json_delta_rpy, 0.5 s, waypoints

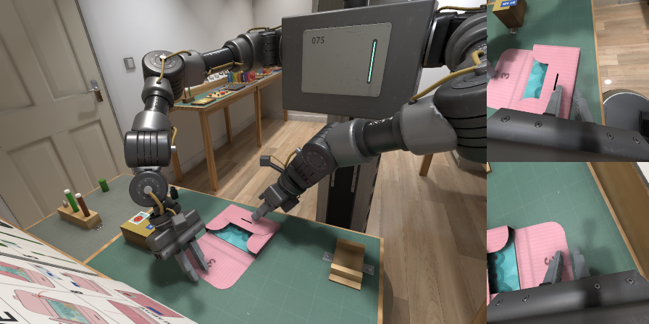R 630 -111 820, 0 46 -89, 100 -1 0, 20. L 419 -88 834, 21 -58 -79, -96 1 -27, 22. Camera 839 213 1265, -69 -56 -46, -59 80 -8

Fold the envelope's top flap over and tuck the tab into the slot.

{"right": {"position": {"x": 1.4, "y": 0.0, "z": 0.2}, "rotation": {"roll": -0.6, "pitch": -0.1, "yaw": 0.0}, "grip": 0.33}, "left": {"position": {"x": 0.0, "y": 0.1, "z": -2.7}, "rotation": {"roll": 0.3, "pitch": 0.3, "yaw": 0.0}}}
